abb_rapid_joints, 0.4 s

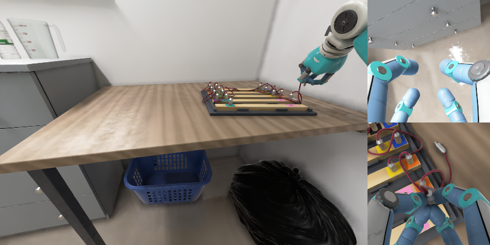R joints 23 38 14 110 9 -99 172, 509 -544 119, 54 -46 -70, -83 -19 -52, 3, tips 0 -10 120, 15 0 122, 0 6 117, -3 0 116. L joints 127 101 -123 124 -107 65 -20, 461 458 213, 51 24 -83, 37 -93 -4, 35, tips 0 25 123, 24 0 123, 0 -24 123, -23 0 123. Torso joints 367. Base. Head -14 29. Camera 166 -23 204, 85 -22 -48, -25 -97 0
T_ROB_R: MoveAbsJ [23.3,37.7,13.6,110.5,8.8,-98.9,172.1], vmax, fine, tool0;
T_ROB_R: g_MoveTo 2.7;
T_ROB_R: Set_thumb [0.0,-10.3,119.9];
T_ROB_R: Set_index [14.6,0.0,121.7];
T_ROB_R: Set_middle [0.0,5.8,116.8];
T_ROB_R: Set_ring [-3.3,0.0,116.2];
T_ROB_L: MoveAbsJ [127.0,101.1,-122.9,123.7,-107.0,65.0,-19.6], vmax, fine, tool0;
T_ROB_L: g_MoveTo 34.8;
T_ROB_L: Set_thumb [0.0,24.5,123.5];
T_ROB_L: Set_index [23.8,0.0,123.3];
T_ROB_L: Set_middle [0.0,-23.7,123.2];
T_ROB_L: Set_ring [-23.5,0.0,123.2];
Set_torso [366.5];
Set_base [0.0,0.0,0.0];
Set_head [-14.4,28.5];

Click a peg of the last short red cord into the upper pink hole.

T_ROB_R: MoveAbsJ [25.9,23.1,13.4,109.8,-6.6,-96.8,168.8], vmax, fine, tool0;
T_ROB_R: g_MoveTo 0.0;
T_ROB_R: Set_thumb [0.0,2.4,112.4];
T_ROB_R: Set_index [-9.4,0.0,106.2];
T_ROB_R: Set_middle [0.0,-7.3,108.7];
T_ROB_R: Set_ring [8.4,0.0,108.1];
T_ROB_L: g_MoveTo 35.0;
T_ROB_L: Set_thumb [0.0,24.7,123.3];
T_ROB_L: Set_index [24.5,0.0,123.5];
T_ROB_L: Set_middle [0.0,-23.9,123.4];
T_ROB_L: Set_ring [-24.1,0.0,123.6];
